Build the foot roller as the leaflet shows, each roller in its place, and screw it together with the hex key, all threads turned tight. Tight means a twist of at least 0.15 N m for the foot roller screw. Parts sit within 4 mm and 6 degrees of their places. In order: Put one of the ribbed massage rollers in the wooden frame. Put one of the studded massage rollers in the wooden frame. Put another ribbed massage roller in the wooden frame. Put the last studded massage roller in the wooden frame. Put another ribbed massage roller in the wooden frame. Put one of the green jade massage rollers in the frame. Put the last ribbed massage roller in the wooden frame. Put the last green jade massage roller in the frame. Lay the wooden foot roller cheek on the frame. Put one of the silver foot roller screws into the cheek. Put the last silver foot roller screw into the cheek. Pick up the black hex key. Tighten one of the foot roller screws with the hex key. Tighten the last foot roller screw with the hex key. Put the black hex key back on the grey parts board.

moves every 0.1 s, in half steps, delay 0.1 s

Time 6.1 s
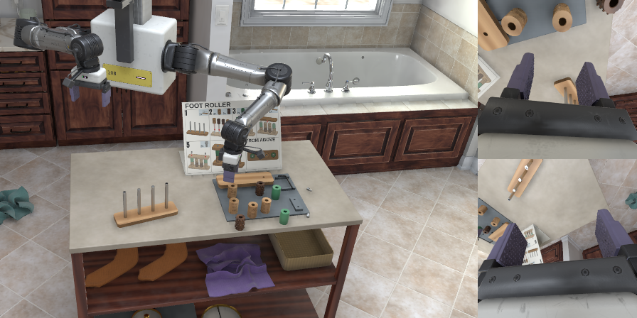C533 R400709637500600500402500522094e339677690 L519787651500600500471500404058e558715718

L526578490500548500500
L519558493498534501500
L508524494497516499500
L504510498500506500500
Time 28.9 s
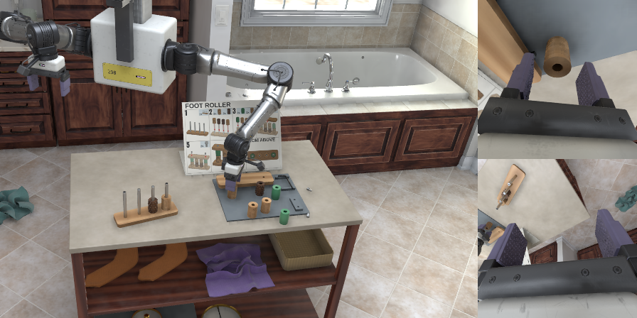C533 R370699630500600500402500522094e324674695 L522810672500600500471500404058e560717727

hold
L500502500
hold
hold
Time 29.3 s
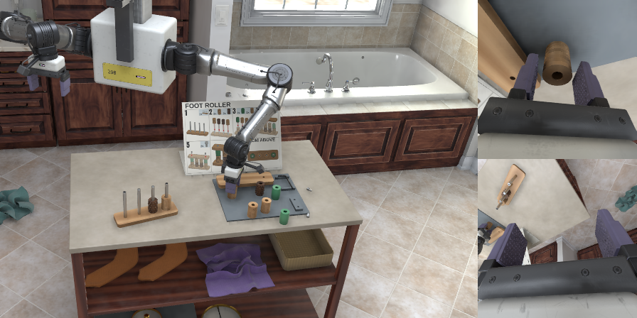C533 R370699630500600500402500522094e324674695 L522812672500600500471500404040e560717726

hold
hold
hold
L500478500500500500490
L500452500
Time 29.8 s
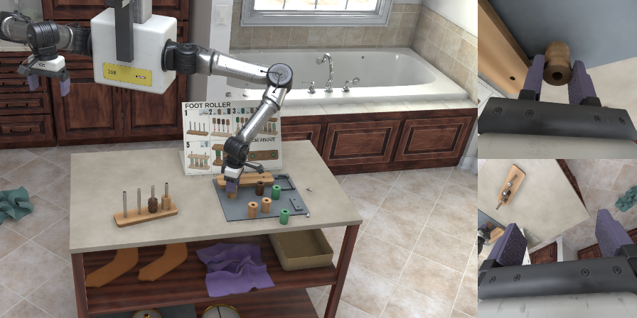C533 R370699630500600500402500522094e324674695 L522811672500600501471501404035e560717727

L501420502
L496400497
L475392485
L450400471
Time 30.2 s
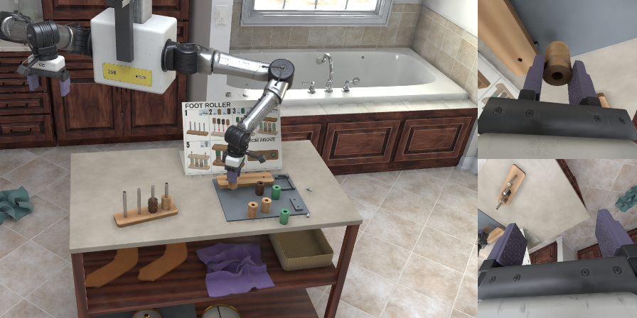C533 R370699630500600500402500522094e324674695 L521794672500600500471500404034e562715735

L418432455
L393466445
L375486445
L373490450e449494369
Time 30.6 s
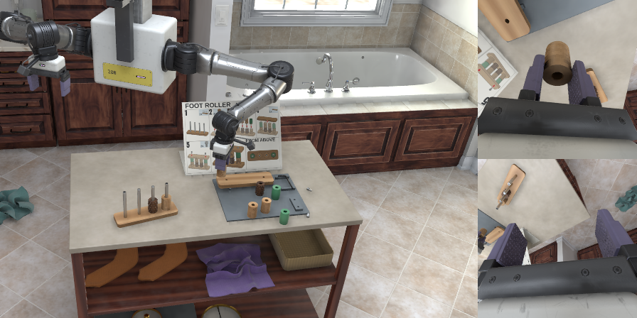C533 R370699630500600500402500522094e324674695 L503781663500600500471501404034e557715716

L375492454e440488373
L376490451
L377492449
L378490446
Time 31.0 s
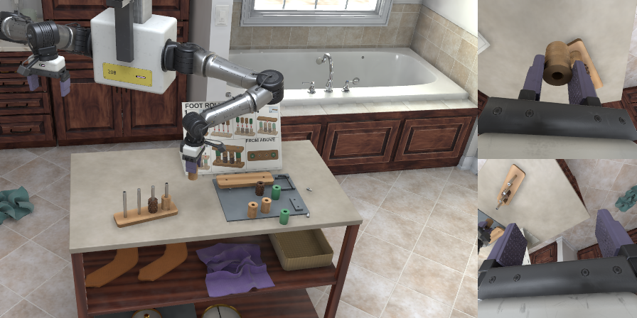C533 R370699630500600500402500522094e324674695 L477780653500600501471501404034e542713691

L378492446
L378492446e399494407
L376492447e394492418
L378490446e392494428
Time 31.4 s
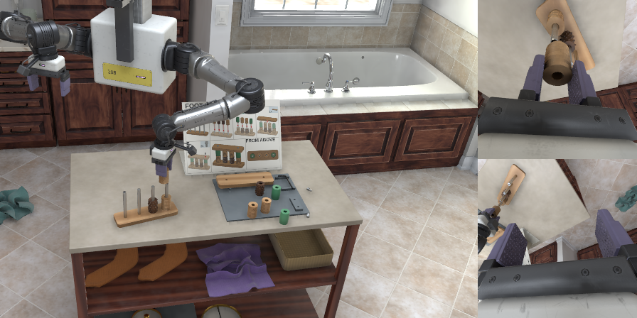C533 R370699630500600500402500522094e324674695 L452778642500600501471501404034e521712671

L384492450e392502439
L395492453e399502452
L415496463e416502465
L440496473e440502478
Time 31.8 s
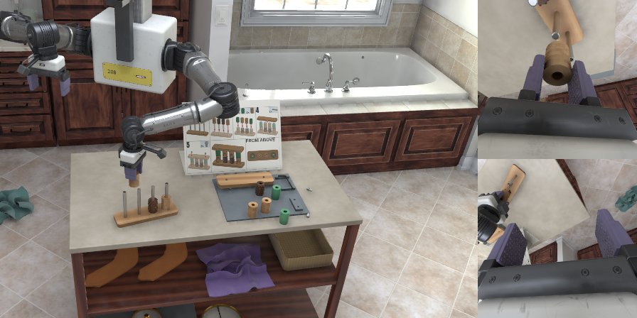C533 R370699630500600500402500522094e324674695 L428776631500600501471501404034e500712661

L471496485e471502490
L490498494e490500498
hold
hold
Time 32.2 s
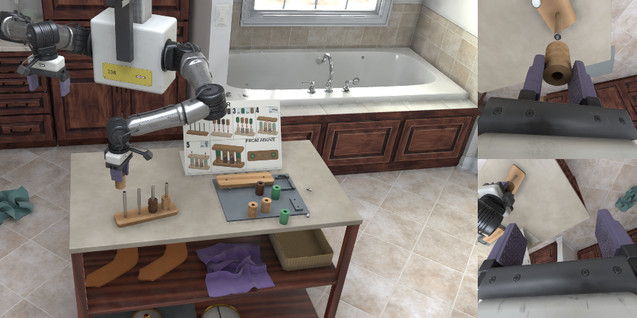C533 R370699630500600500402500522094e324674695 L422776629500600501471500404034e496713659

hold
L513510498
L521518498
L520524499
L511524499
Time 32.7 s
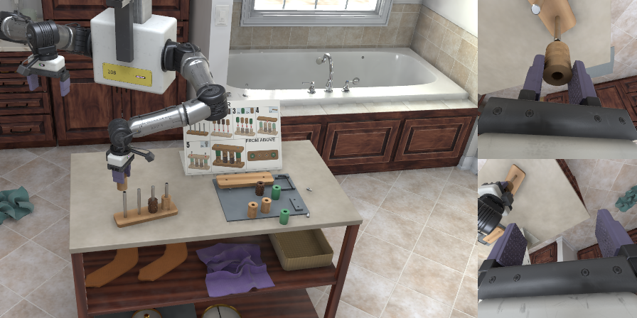C533 R370699630500600500402500522094e324674695 L425778629500600501471500404034e498714660

L504524498
L502524499
L500534500
L500548500
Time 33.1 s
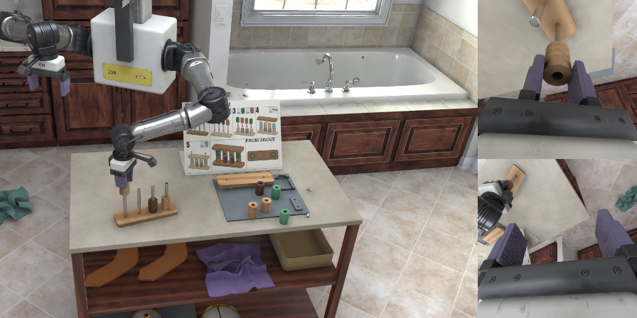C533 R370699630500600500402500522094e324674695 L426783628500600500471500404034e498717660

L500558500
L500562500e491526500
L500566500e486526498
L500564500
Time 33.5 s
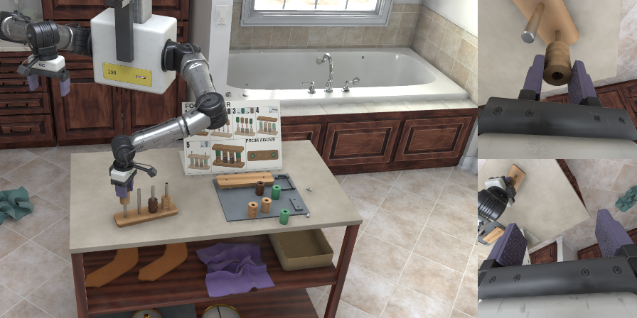C533 R370699630500600500402500522094e324674695 L426796628500600501471501404034e496723660

L500554500
L500540500
L500522500
hold
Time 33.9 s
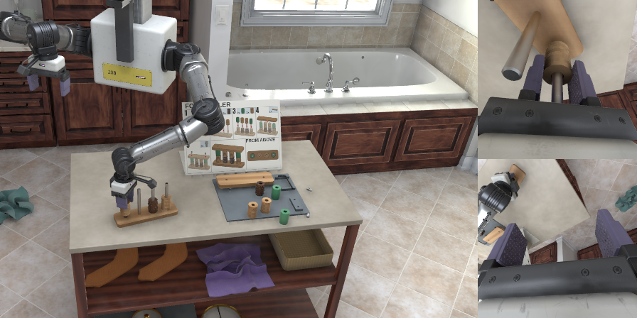C533 R370699630500600500402500522094e324674695 L426806628500600501471501404034e494728660

hold
hold
L500500500500500500510
L500500500500500500507
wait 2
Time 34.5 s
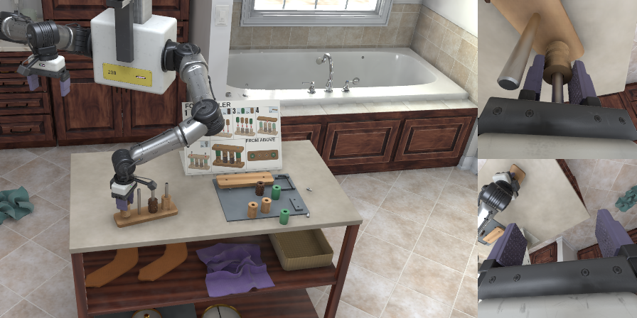C533 R370699630500600500402500522094e324674695 L426807628500600500471500404038e494728660

hold
hold
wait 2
L500478500
L500454500
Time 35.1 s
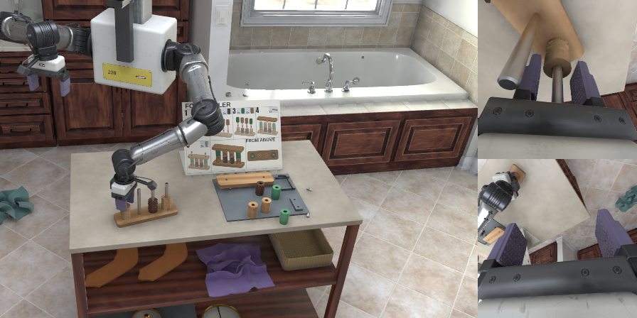C533 R370699630500600500402500522094e324674695 L426806628500600500471500404041e494728660

L501424497
L507410501500500500517
L537420516e548450512
L570444530
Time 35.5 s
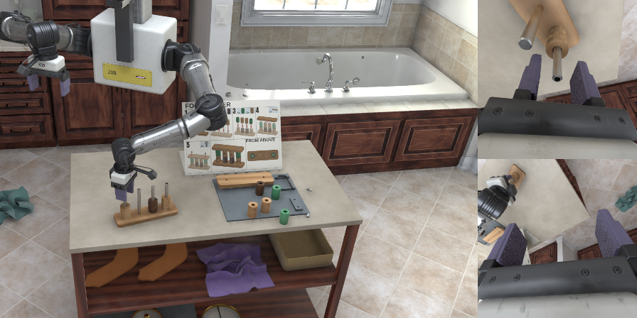C533 R370699630500600500402500522094e324674695 L427790629500600500471500404041e500719661

L602478541
L614502547
R500500500 L618516550
L618516550e601500571
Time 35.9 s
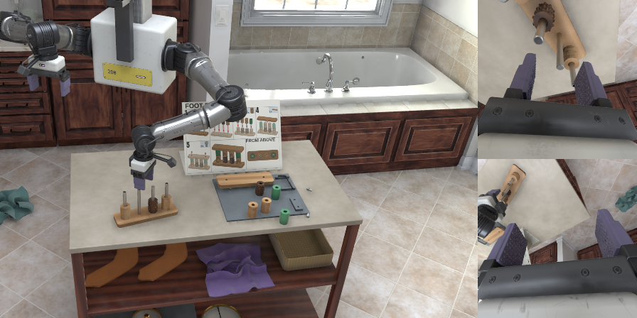C533 R370699630500600500402500522094e324674695 L448786637500600500471500404058e522717672

L618516551e596498578
L618514550e589496583
L618516550
L618516550
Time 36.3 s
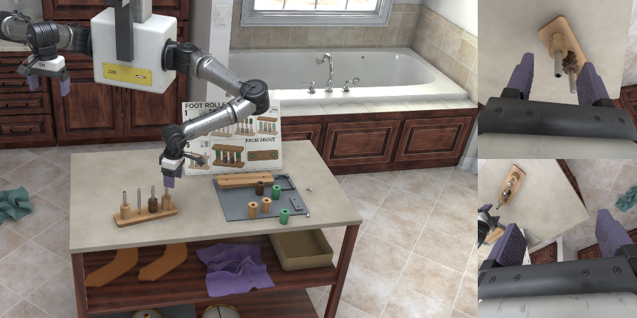C533 R370699630500600500402500522094e324674695 L472789648500600500471500404058e541716689

L619516549
L618514550
L617514548
L618514550
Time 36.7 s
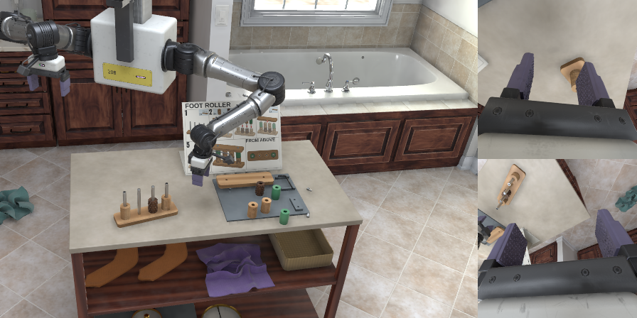C533 R370699630500600500402500522094e324674695 L497792658500600500471500404058e555717712

L619516549
L618514550
L617514548
Re500500500 L617514548e515498595
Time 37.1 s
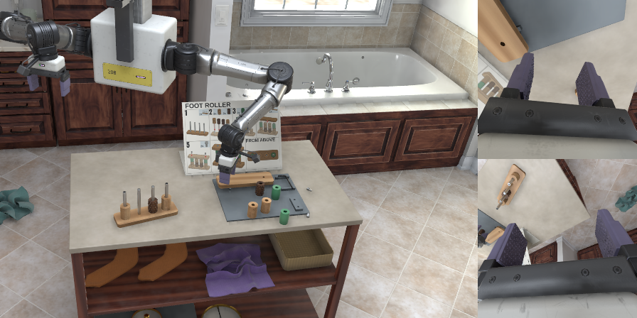C533 R370699630500600500402500522094e324674695 L522796668500600500471500404058e562715733

L611514546
L601512542
L579510535
L556506524
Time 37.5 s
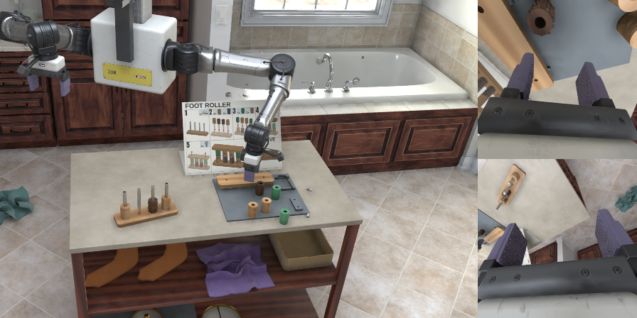C533 R370699630500600500402500522094e324674695 L544798677500600500471500404058e563714748

L530504512
L512502503
hold
L500500500
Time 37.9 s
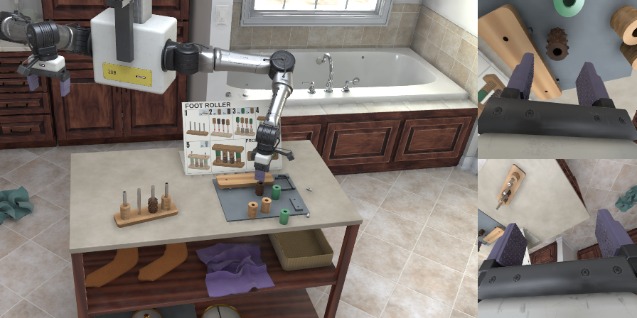C533 R370699630500600500402500522094e324674695 L550799680500600500471500404058e563714750

hold
hold
L500512500
L500528500
L500542500e498510483
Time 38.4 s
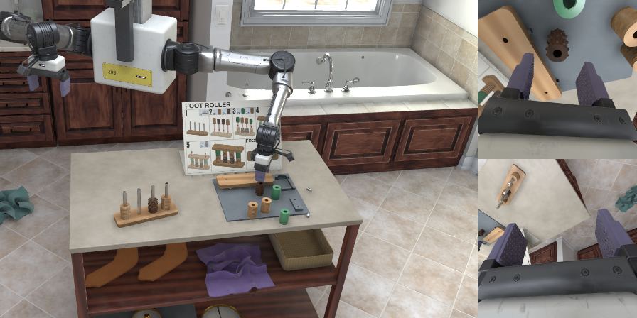C533 R370699630500600500402500522094e324674695 L550802680500600501471500404058e563714749

L500548500
L500542500
L500532500499500498469
L500518500
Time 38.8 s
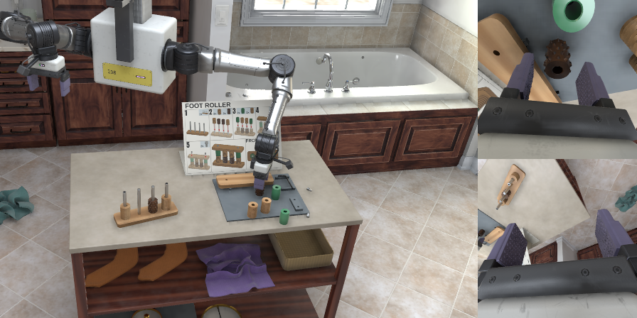C533 R370699630500600500402500522094e324674695 L550810680500600500471500404058e563716744

L500510500
hold
hold
hold
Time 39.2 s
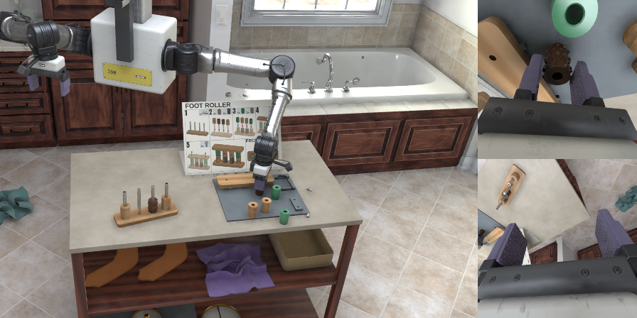C533 R370699630500600500402500522094e324674695 L550812680501600500471500404035e563716743

hold
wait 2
L500478500500500500490
L500452500
L500420500
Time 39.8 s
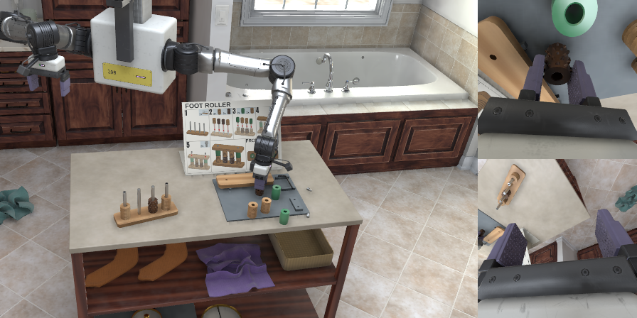C533 R370699630500600500402500522094e324674695 L550809680501600500471500404034e563715746

L495398498e500496551
L472390489e500500536
L445400478
L411432463
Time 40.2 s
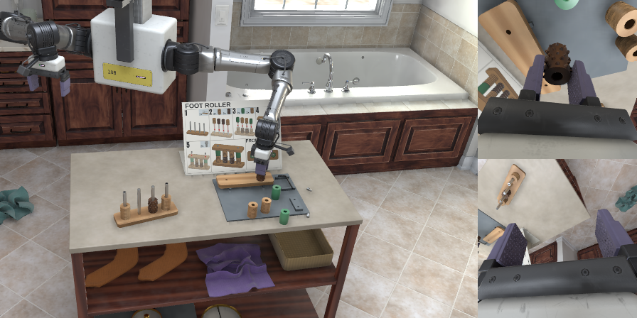C533 R370699630500600500402500522094e324674695 L546788678501600500471500404034e563714753

L386466453
L373488450
L373492449
L375492450
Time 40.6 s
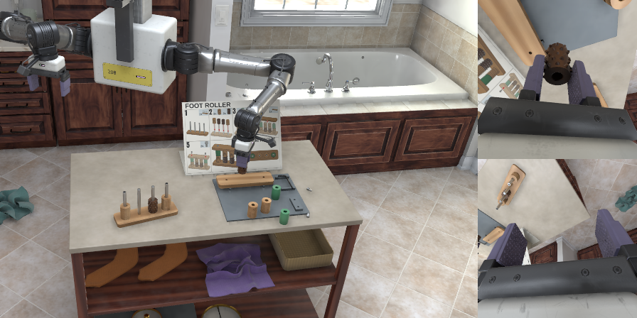C533 R370699630500600500402500522094e324674695 L523781669501600500471500404034e562714735

L376492447
L375494450
L374492452e450502375
L375492454e440496378
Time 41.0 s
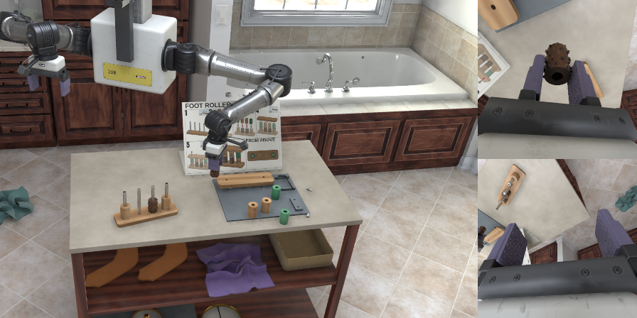C533 R370699630500600500402500522094e324674695 L497780659501600500471500404034e554715709

L376492451
L376492451
L374492452
L374492452
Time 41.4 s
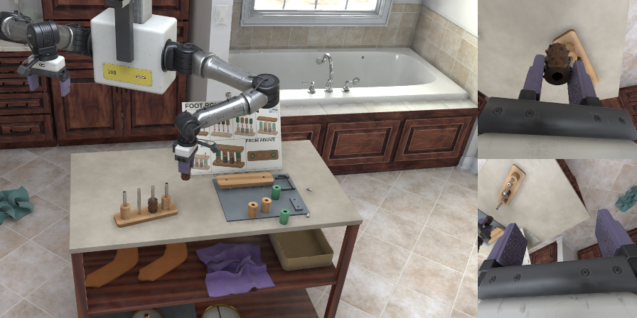C533 R370699630500600500402500522094e324674695 L471778649501600500471501404034e538715685

L376492451e397494408
L382492453
L392492457
L414494466
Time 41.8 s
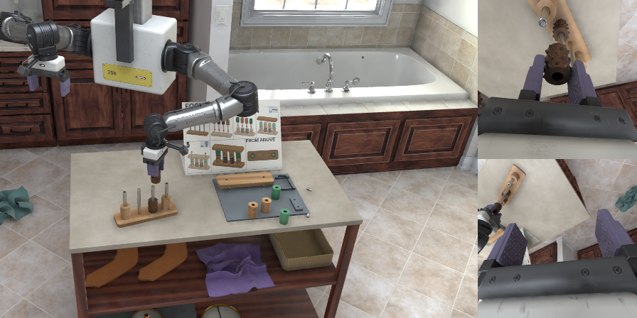C533 R370699630500600500402500522094e325674695 L445776639501600500471501404034e517715668

L439496476
L469500486
L488500495
hold
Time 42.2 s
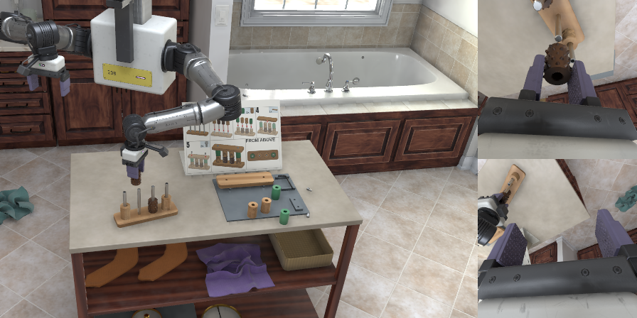C533 R370699630500600500402500522094e325674695 L434776634501600500471500404034e509715664

hold
L500500500
hold
L502502499
L511510499
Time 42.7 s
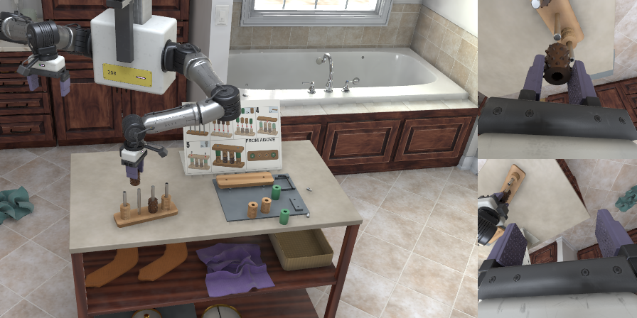C533 R370699630500600500402500522094e325674695 L434776634500600500471500404034e509715664

L519518498
L517524498
L509524500
L503524501
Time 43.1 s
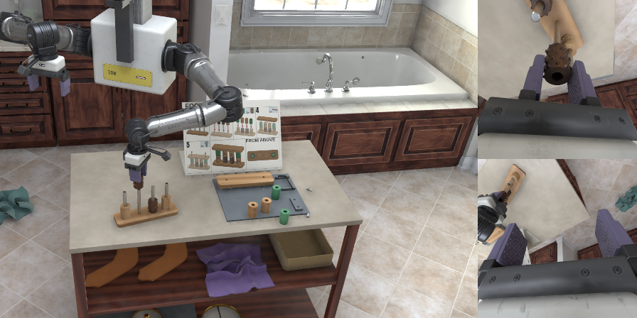C533 R370699630500600500402500522094e325674695 L437780634500600500471500404034e511717665

L500524500
L500534500
L500546500
L500558500e493522499
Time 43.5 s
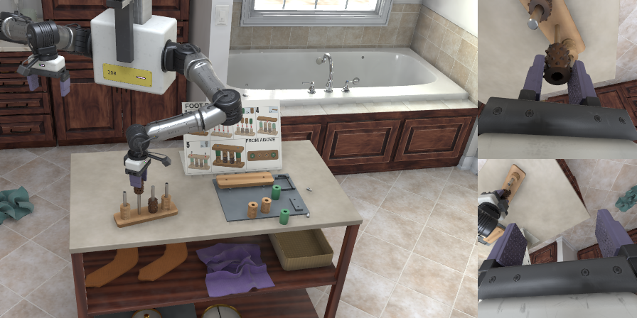C533 R370699630500600500402500522094e325674695 L437787634501600500471500404034e510721665

L500562500e488524497
L500564500e491528500
L500564500e488532499
L500554500
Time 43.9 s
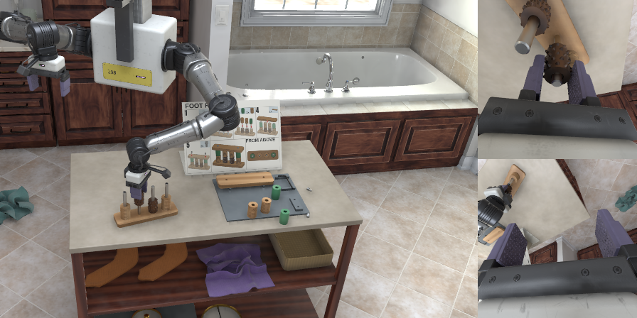C533 R370699630500600500402500522094e324674695 L437801634501600500471500404034e508727665

L500542500
L500522500
hold
hold
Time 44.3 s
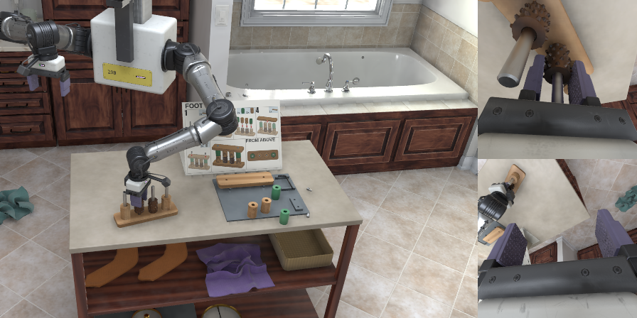C533 R370699630500600500402500522094e324674695 L437806634500600500471500404034e506730665

hold
hold
L500500500500500500510
L500500500500500500507
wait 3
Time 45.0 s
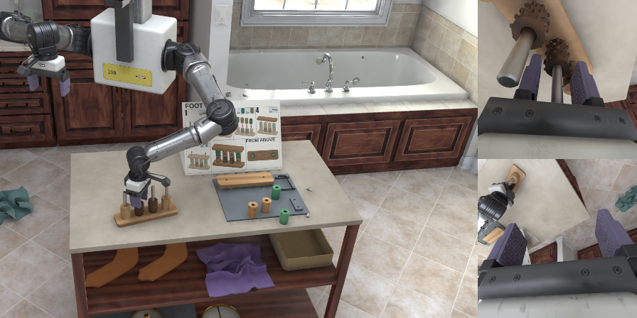C533 R370699630500600500402500522094e324674695 L437806634500600500471500404041e506730665

hold
L500480500
L500456500
L501426497
L507412501500500500517
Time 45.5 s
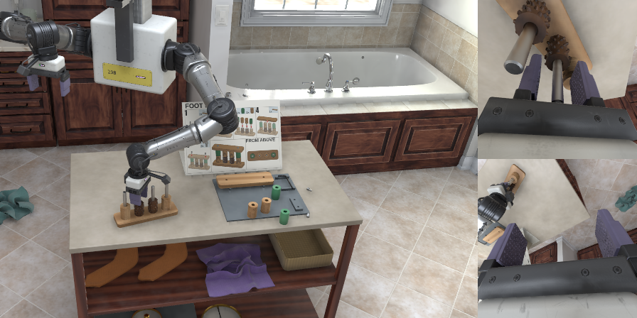C533 R370699630500600500402500522094e324674695 L437800634500600500471500404041e508726665

L536420505500498500500e541456516
L573444509500494500500e568462534
L605478509500492500500e581480547
L619506511502492499500e586496558
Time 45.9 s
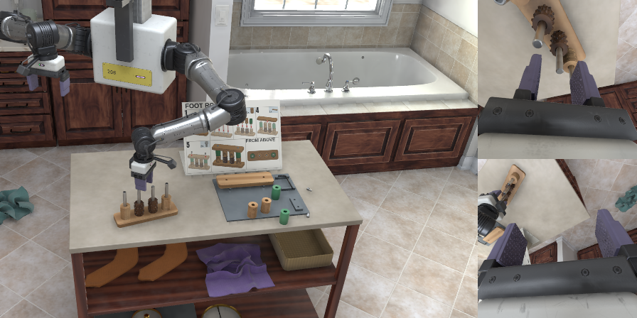C533 R370699630500600500402500522094e324674695 L447786635500600499473499404044e521718671

L625520515502492499500e586504567
L623518516500490500500e582500572
L624518513500490500500e576496574
L624520513500492500500e567500574
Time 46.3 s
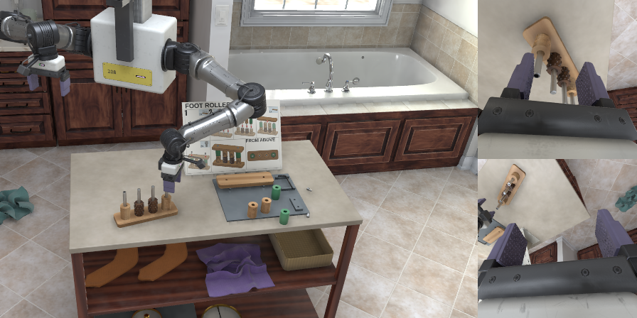C533 R370699630500600500402500522094e324674695 L473789638500600500480500402058e538719685

L624518513500492500500e561498575
L624518513500490500500e554498574
L624518513500490500500e544498568
L624518513500492500500e538498564
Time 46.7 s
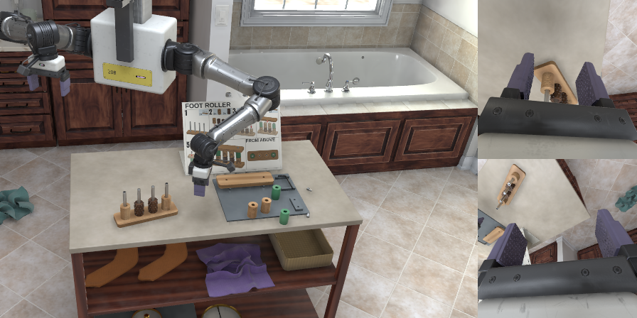C533 R370699630500600500402500522094e324674695 L499793640500600500486500401058e549718701

L624518513500492500500e533494558
L622520514500490500500
L616516510500490500500
L605516511500492500500
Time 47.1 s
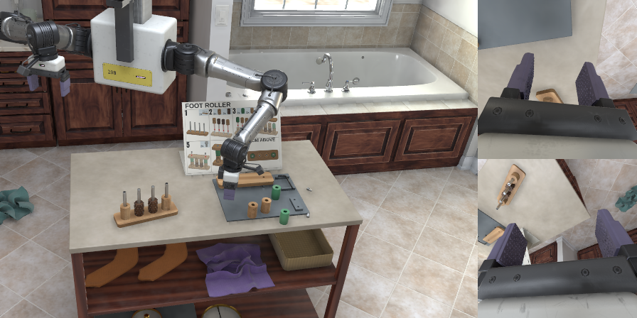C533 R370699630500600500402500522094e324674695 L525797643499600500492500400058e555717712

L581512507499494498500
L559508507
L530504503
L513502500500498500500
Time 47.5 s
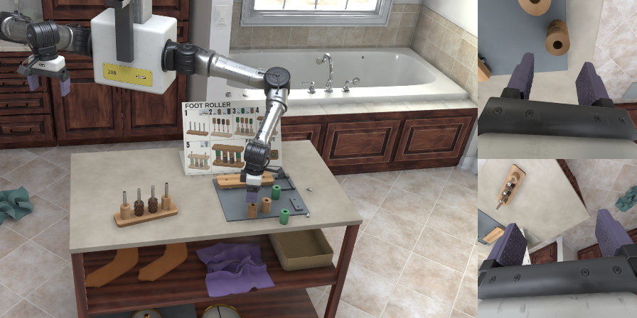C533 R370699630500600500402500522094e324674695 L541799645500600500496500400058e557717717

hold
hold
hold
L500512500
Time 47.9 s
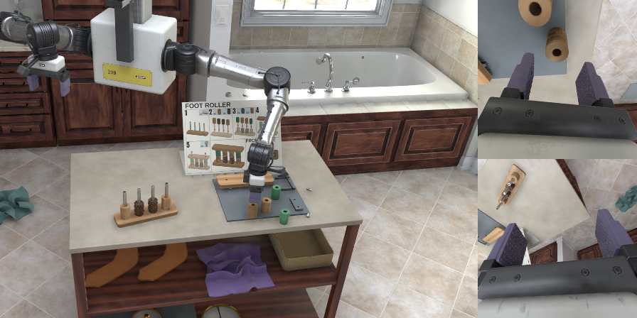C533 R370699630500600500402500522094e324674695 L541799645500600500497500400058e557717716

L500528500
L498542501
L498548501
L498544501
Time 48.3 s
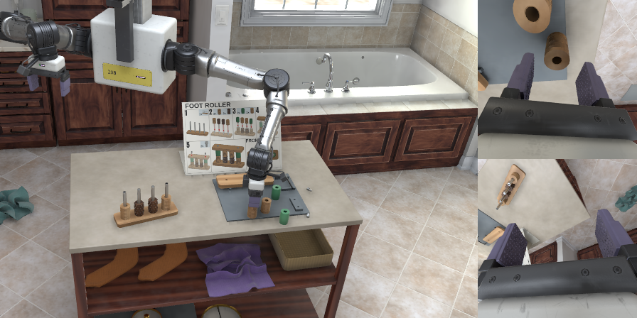C533 R370699630500600500402500522094e324674695 L541807645500600500497500400058e556719713

L500532500500500500469
L502518499
L502510499
hold
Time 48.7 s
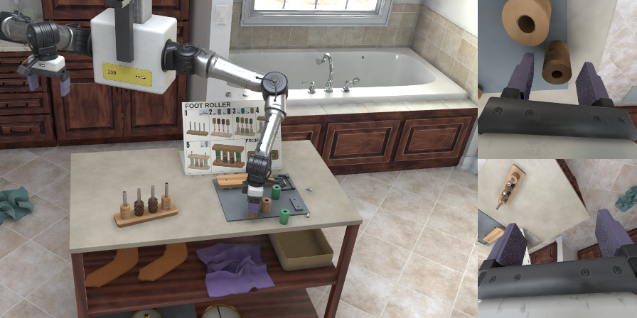C533 R370699630500600500402500522094e324674695 L541811644500600500497500400058e555720711

hold
hold
hold
hold
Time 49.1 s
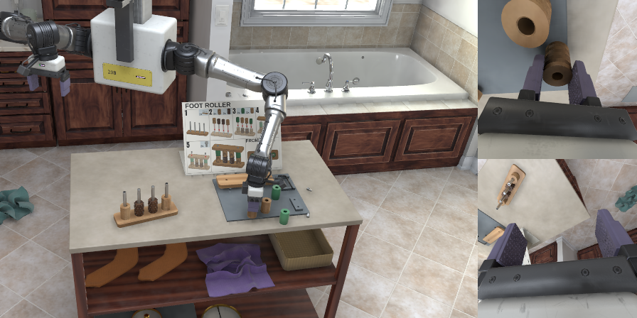C533 R370699630500600500402500522094e324674695 L541812645500600500497500400034e555720711

hold
L500478500
L500454500500500500490
L500422500
L493406499
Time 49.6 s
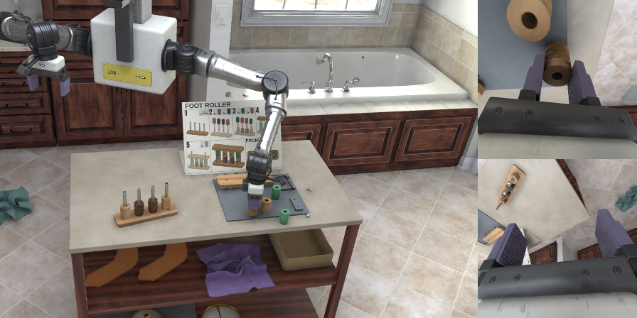C533 R370699630500600500402500522094e324674695 L541805645500600500497500400034e556718715

L456412497
L415434495
L386458493
L374472492
